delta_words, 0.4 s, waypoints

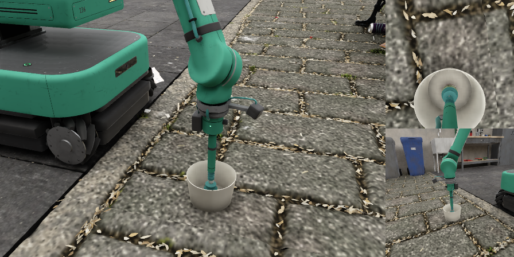R 42 518 624, 0 100 0, -29 0 -96, 40. Camera 545, 0 49 87, 100 0 0

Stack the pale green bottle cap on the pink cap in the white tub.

R up 51 tipaway 0
